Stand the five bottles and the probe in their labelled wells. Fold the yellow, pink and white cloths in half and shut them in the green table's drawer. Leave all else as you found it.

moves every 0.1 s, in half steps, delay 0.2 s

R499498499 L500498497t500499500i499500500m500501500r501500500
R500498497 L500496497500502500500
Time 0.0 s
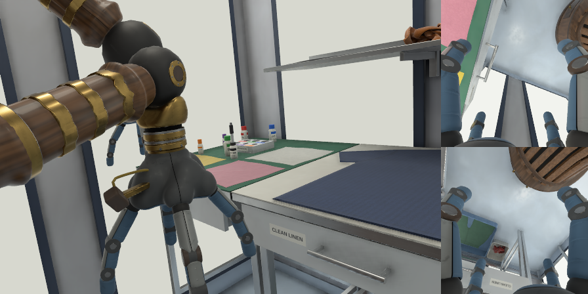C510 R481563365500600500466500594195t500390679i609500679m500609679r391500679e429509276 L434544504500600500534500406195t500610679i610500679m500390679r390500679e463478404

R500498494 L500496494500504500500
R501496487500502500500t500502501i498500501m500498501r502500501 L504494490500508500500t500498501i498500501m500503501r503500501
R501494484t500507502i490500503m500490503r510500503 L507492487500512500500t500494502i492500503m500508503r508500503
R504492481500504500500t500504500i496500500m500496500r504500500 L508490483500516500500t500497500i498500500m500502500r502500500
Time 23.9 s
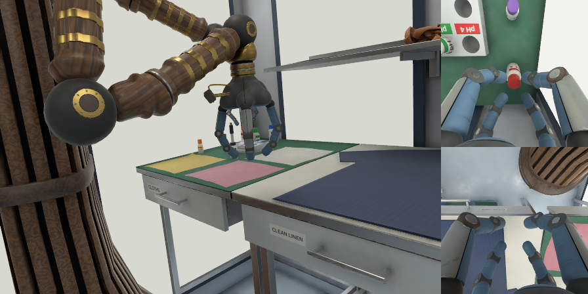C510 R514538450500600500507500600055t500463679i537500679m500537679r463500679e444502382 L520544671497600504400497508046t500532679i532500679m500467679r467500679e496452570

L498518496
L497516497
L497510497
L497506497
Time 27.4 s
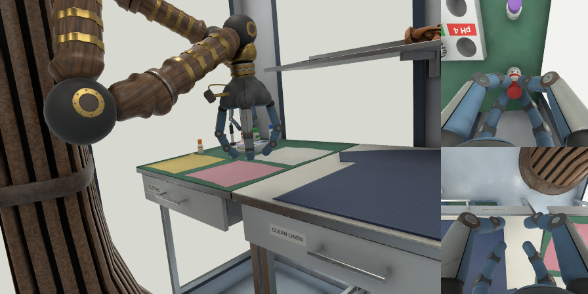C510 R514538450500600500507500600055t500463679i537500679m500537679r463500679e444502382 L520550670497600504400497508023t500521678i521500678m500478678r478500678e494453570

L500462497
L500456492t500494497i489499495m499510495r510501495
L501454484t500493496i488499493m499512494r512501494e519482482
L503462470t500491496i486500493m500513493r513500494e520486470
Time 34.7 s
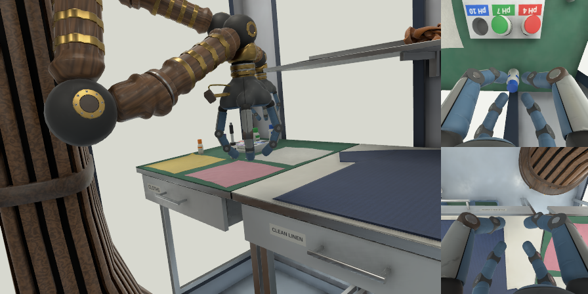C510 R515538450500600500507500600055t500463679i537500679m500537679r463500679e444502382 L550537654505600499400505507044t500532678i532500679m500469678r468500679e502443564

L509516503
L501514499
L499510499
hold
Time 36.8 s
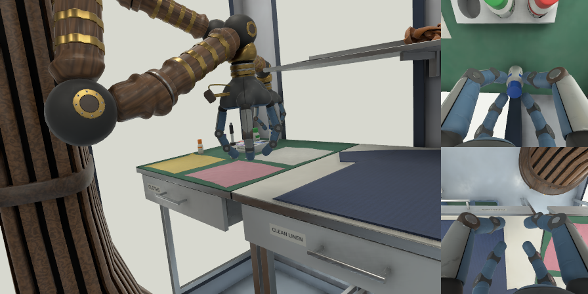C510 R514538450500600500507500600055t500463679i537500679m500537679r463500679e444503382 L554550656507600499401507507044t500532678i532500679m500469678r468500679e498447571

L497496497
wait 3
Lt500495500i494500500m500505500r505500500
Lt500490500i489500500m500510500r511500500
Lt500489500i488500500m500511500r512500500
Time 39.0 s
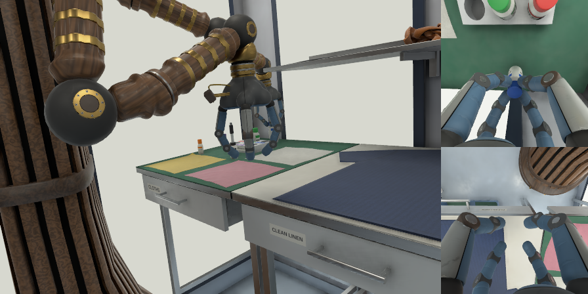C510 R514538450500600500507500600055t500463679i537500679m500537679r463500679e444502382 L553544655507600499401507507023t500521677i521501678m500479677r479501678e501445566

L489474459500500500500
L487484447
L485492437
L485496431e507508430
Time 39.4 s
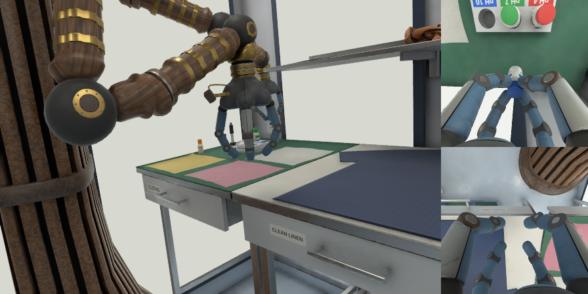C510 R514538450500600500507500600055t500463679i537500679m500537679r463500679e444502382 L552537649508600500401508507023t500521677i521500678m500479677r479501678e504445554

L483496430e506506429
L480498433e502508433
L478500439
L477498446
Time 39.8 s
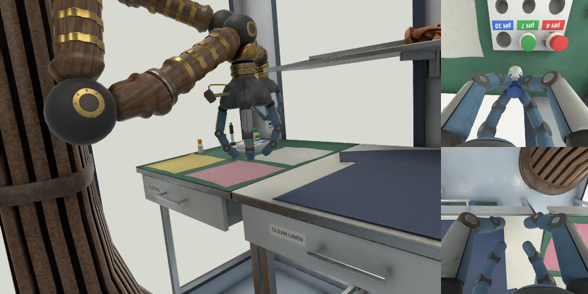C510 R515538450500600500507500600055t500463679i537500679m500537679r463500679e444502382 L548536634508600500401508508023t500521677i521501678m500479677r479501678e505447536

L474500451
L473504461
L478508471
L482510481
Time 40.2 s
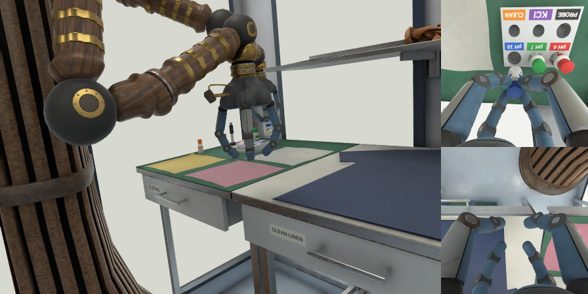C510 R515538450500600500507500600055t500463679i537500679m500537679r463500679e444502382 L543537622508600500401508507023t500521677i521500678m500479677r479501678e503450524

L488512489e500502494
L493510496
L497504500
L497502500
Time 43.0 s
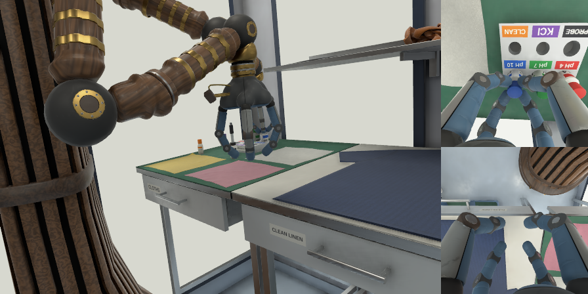C510 R515538450500600500507500600055t500463679i537500679m500537679r463500679e444503382 L540549619507600499401507507023t500522678i521501678m500479677r479501678e500456523

L497500500
hold
hold
Lt500494497i489500494m500508496r511500494
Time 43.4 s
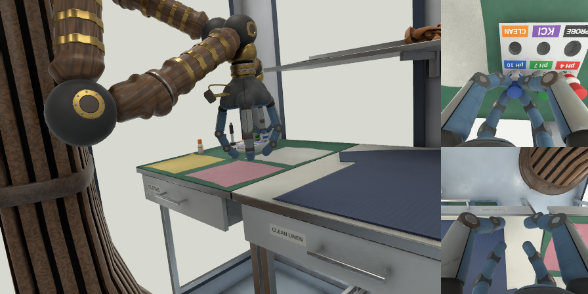C510 R515538450500600500507500600055t500463679i537500679m500537679r463500679e444503382 L540549619507600500401507507023t500522678i521501678m500479678r478501678e500456524

Lt500498499i496500498m500503499r504500498
Lt500501500i501500500m500499500r499500500
Lt500502500i501500500m500499500r499500500
Lt500502500i502500500m500498500r498500500
Lt500502500i502500500m500498500r498500500
Lt500506500i507500500m500494500r494500500
Li507500500m500494500r494500500
Lt500504501m500495501
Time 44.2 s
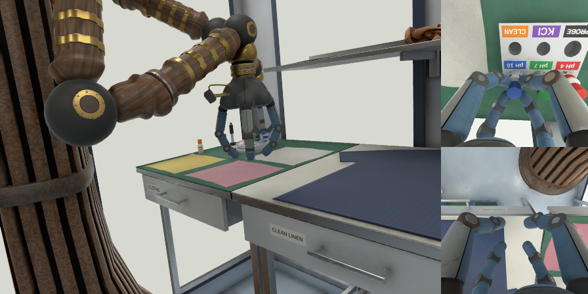C510 R515538450500600500507500600055t500463679i537500679m500537679r463500679e444503382 L540549619507600499401507507031t500526678i525501678m500475678r475501678e500456523

Lt500502501m500497501r497499501
hold
hold
L499492501
L497486500e506488503
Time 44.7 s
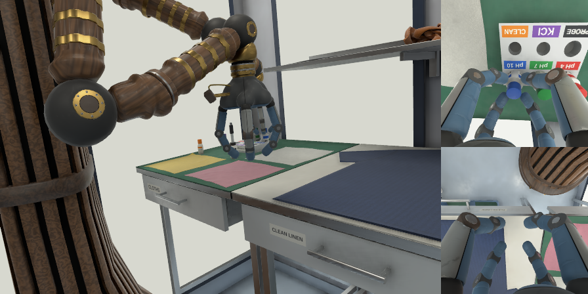C510 R515538450500600500507500600055t500463679i537500679m500537679r463500679e444503382 L540549619507600500401507507040t500530679i530501678m500470679r470500679e500456523

L499474499e508484500
L497464500m500499500e510484498
L490462505
L482462511i501499501
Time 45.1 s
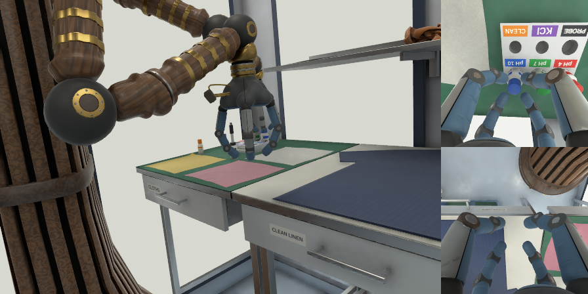C510 R515538450500600500507500600055t500463679i537500679m500537679r463500679e444502382 L540544619507600500401507508041t500530679i530501678m500470679r469500679e501453522

L468470520500500503500
L454480529502500504500i500500501
L442492536502500504500i499500500m500501500e498506523
L435498541502500504500e498508528
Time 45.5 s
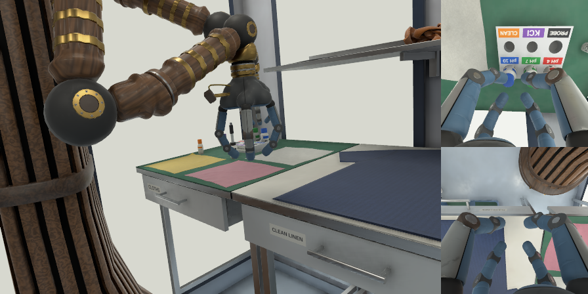C510 R515538450500600500507500600055t500463679i537500679m500537679r463500679e444502382 L533538623506600500400506508042t500530679i531500679m500469679r469500679e502453523

L431500542502500504500e496512531
L431500542502500504500t500499500i499500499e493514531
L431500542503500506500i499500500r501500500e491514533
L431500542502500507500
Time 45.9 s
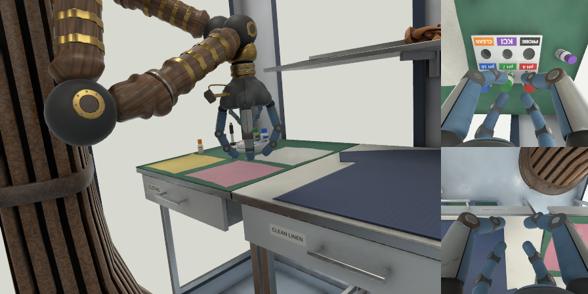C510 R515538450500600500507500600055t500463679i537500679m500537679r463500679e444502382 L519537632503600501400503508041t500530679i530500679m500470679r469500679e501455529

L431500542
L432500541502500504500i499500500
L436504539503498506500m500501500r501500500
L446508532e491512527
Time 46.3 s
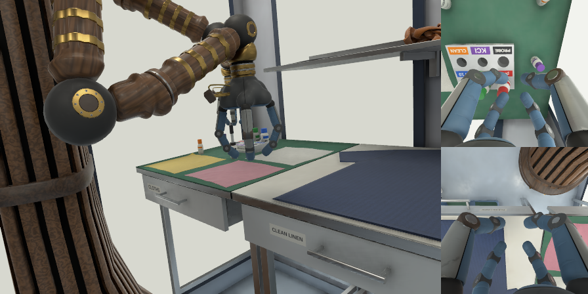C510 R515538450500600500507500600055t500463679i537500679m500537679r463500679e444502382 L504538642499600502400499508040t500529679i529500679m500470679r470500679e498459536

L458518524503500503500e492510523
L471524517
L482528511
L490526505
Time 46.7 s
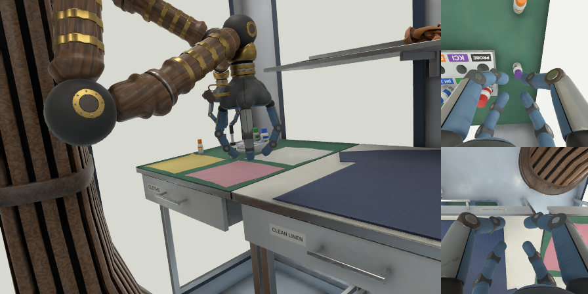C510 R514538450500600500507500600055t500463679i537500679m500537679r463500679e444502382 L495542648497600504400497507039t500529679i529500679m500471678r471500679e496461541

L496520502500500500500
L497512500
hold
L499500499
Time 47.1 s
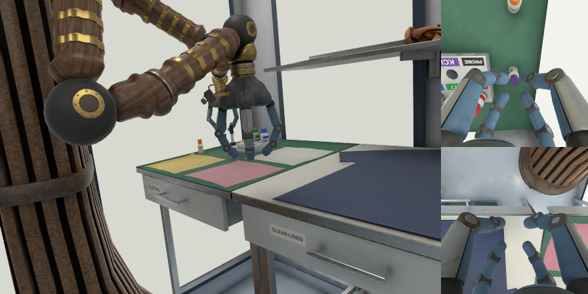C510 R514538450500600500507500600055t500463679i537500679m500537679r463500679e444502382 L494546649497600504400496507039t500529679i529500679m500471678r471500679e495464543

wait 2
L500502500
L499506499
L497510500
L499514499
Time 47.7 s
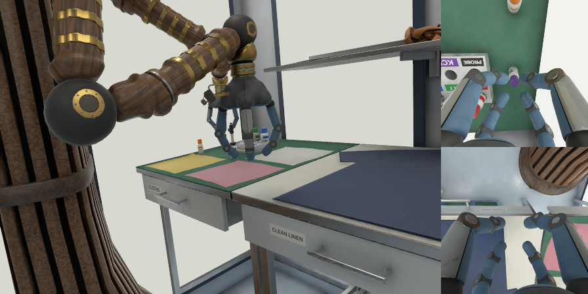C510 R514538450500600500507500600055t500463679i537500679m500537679r463500679e444502382 L494547649497600504400496507039t500529679i529500679m500471678r471500679e494464542

L499518499
L497520497
L496518499e499502504
L497516500
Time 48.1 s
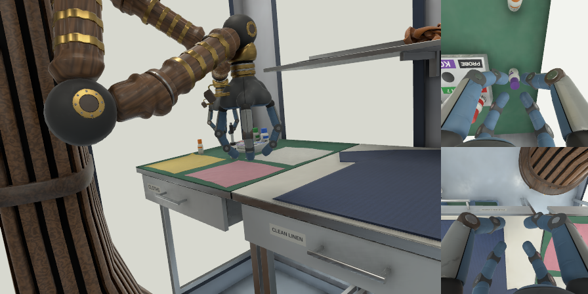C510 R514538450500600500507500600055t500463679i537500679m500537679r463500679e444502382 L494551648497600504400496507039t500529679i529500679m500471678r471500679e493466543

L499512499
L499506499
L499502499
hold
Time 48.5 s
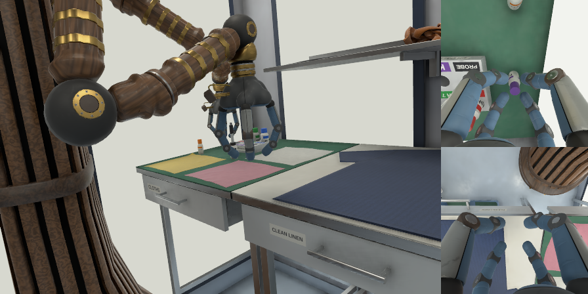C510 R515538450500600500507500600055t500463679i537500679m500537679r463500679e444503382 L494554648497600504400496507039t500529679i529500679m500471678r471500679e493466543

hold
hold
Lt500494500i494500500m500505500r506500500
Lt500489500i488500500m500510500r511500500
Lt500488500i487500500m500511500r512500500
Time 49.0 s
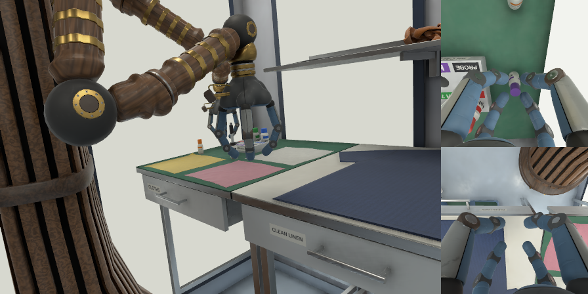C510 R514538450500600500507500600055t500463679i537500679m500537679r463500679e444503382 L494555648497600504400496507036t500528679i528500679m500472679r472500679e493466543

Lt500494500i493500499m500511500r506500500
Lt500494500i494500499m500505500r506500500
Lt500498499i497500499m500501499r503500499
Lt500495497i492500496m500505496r508500496
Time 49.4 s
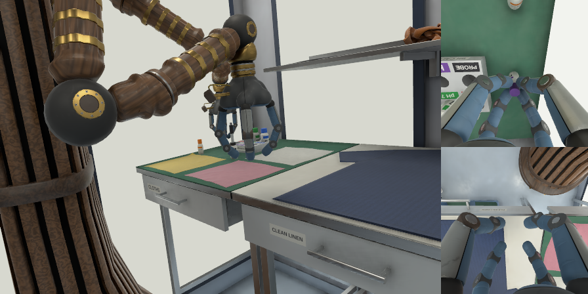C510 R514538450500600500507500600055t500463679i537500679m500537679r463500679e444503382 L494554648497600504400496507016t500517680i518500680m500482680r482500680e493466543

Lt500492495i488500493m500511493r512500493
Lt500491495i486500492m500512493r513500492
Li487500493
hold
hold
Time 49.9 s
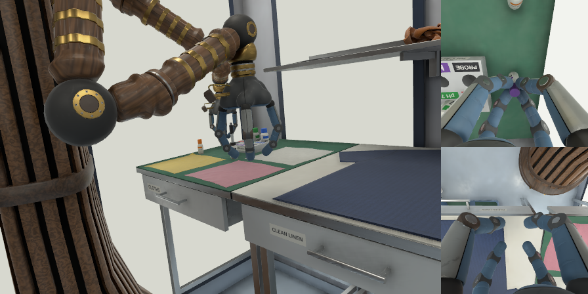C510 R515538450500600500507500600055t500463679i537500679m500537679r463500679e444503382 L494555648497600504400496507014t500516679i516500679m500482678r483500679e493466543

L499492499
L499482499
L499470499
L500462497
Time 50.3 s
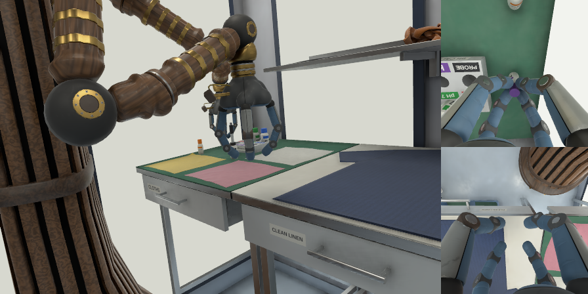C510 R514538450500600500507500600055t500463679i537500679m500537679r463500679e444503382 L494554648497600504400496507014t500516679i516500679m500482678r483500679e493466543

L504456493e514480494
L509454487e517478488
L517462475e515484478
L527474465e510490468
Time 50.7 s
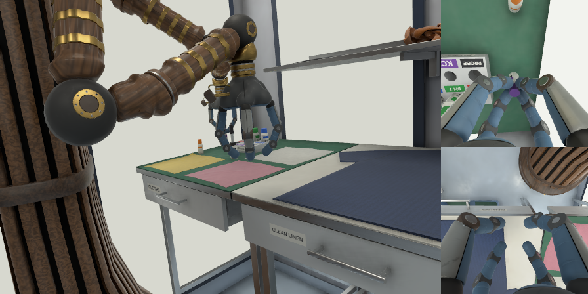C510 R514538450500600500507500600055t500463679i537500679m500537679r463500679e444502382 L495545647497600504400497507014t500516679i516500679m500482678r483500679e496462541

L538484453e508490459
L545492443e507490452
L546498439e505492447
L547498440e504492449
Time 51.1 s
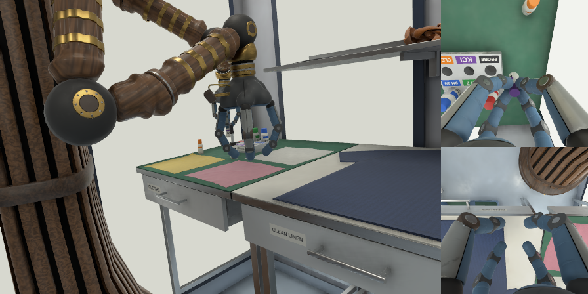C510 R515538450500600500507500600055t500463679i537500679m500537679r463500679e444502382 L502540639497600504400497507014t500516679i516500679m500482678r483500679e497460531

L547500440e502492453
L545500443e500492456
L538506453e499494466
L527510465
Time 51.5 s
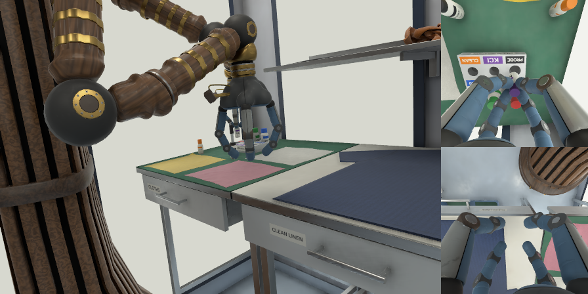C510 R515538450500600500507500600055t500463679i537500679m500537679r463500679e444502382 L512540626497600504400496507014t500516679i516500679m500482678r483500679e498459519

L516514480
L505514491
L500512497
L499508499
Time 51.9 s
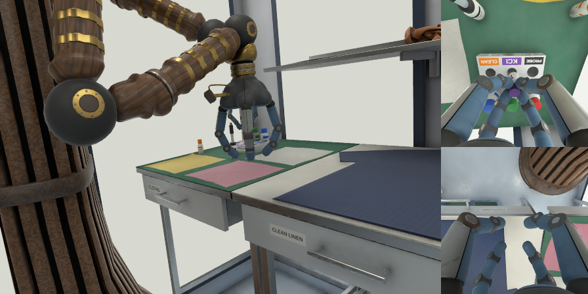C510 R515538450500600500507500600055t500463679i537500679m500537679r463500679e444502382 L518543619496600504400496507014t500516679i516500679m500482678r483500679e497459515

hold
hold
hold
hold
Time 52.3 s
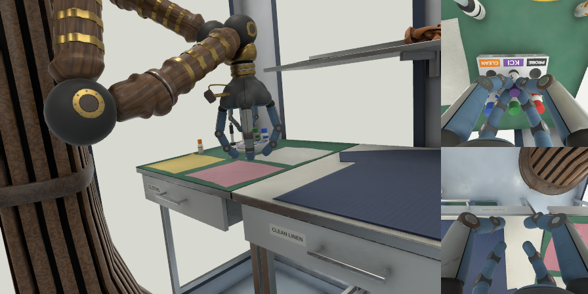C510 R515538450500600500507500600055t500463679i537500679m500537679r463500679e444502382 L518544619497600504400496507014t500516679i516500679m500482678r483500679e496460516

L497500500
L497504500
L497506500
L497510500
L497514500
L497516500
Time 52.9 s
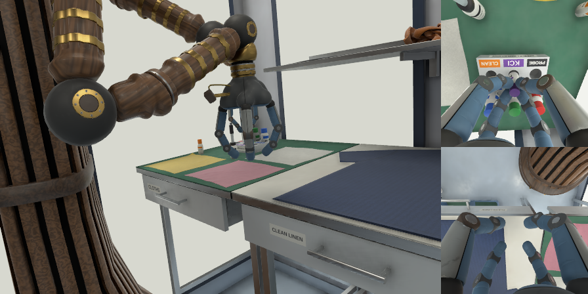C510 R515538450500600500507500600055t500463679i537500679m500537679r463500679e444502382 L518546618497600504400496507014t500516679i516500679m500482678r483500679e496460516

L497518500
L497518500
L497518500e500502506
L497516500
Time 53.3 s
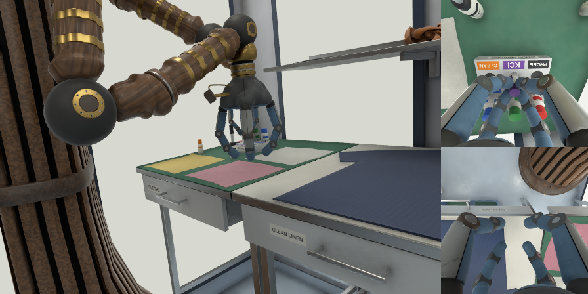C510 R515538450500600500507500600055t500463679i537500679m500537679r463500679e444502382 L518550618497600504400496507014t500516679i516500679m500482678r483500679e495462516

L497512500
L497508500
L499506499i487501493m500510495r512501494
hold
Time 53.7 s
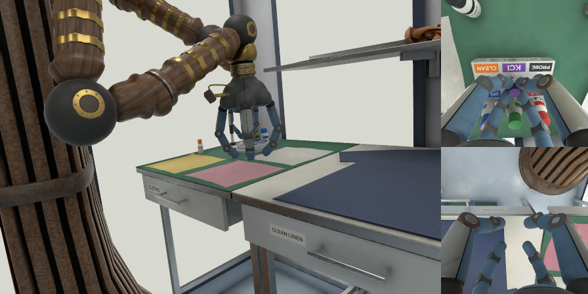C510 R515538450500600500507500600055t500463679i537500679m500537679r463500679e444502382 L518553618497600504400496507014t500516679i516500679m500482678r483500679e494463517

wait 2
Lt500496498i493500497m500505498r506501497
Lt500501500i499500500m500501500r501500500
Li501500500m500499500r499500500
Lt500501500i502500500m500498500r499500500
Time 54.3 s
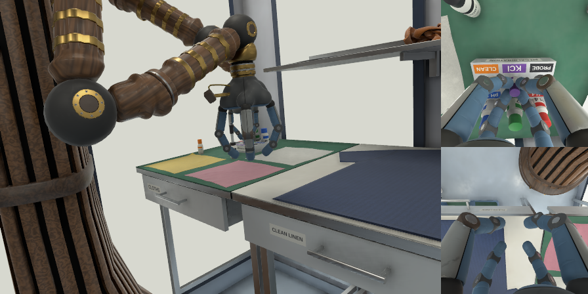C510 R515538450500600500507500600055t500463679i537500679m500537679r463500679e444502382 L518553618497600504400496507015t500517679i517500679m500482679r482500679e494463517

Lt500502499i502500499m500498499r498500499
Lt500503500i503500500m500497500r497500500
Lt500507500i507500500m500493500r493500500
Lm500495500r495500500
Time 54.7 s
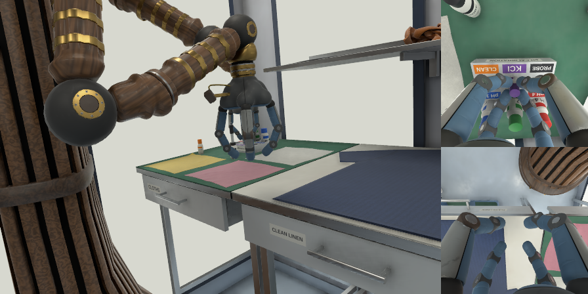C510 R515538450500600500507500600055t500463679i537500679m500537679r463500679e444503382 L518554618497600504400496507021t500520679i519500679m500480678r480500679e494463517

hold
Lt500501500i502500500m500499501
hold
hold
L499492501
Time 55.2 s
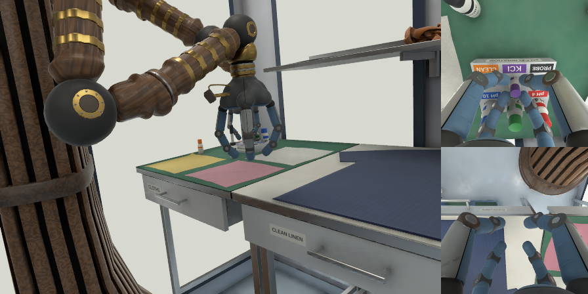C510 R515538450500600500507500600055t500463679i537500679m500537679r463500679e444502382 L518554618497600504400496507032t500525679i525500679m500474679r475500679e494463517

L497484500
L497472500
L497462500
L490456502e511482497
L482458502e511484497
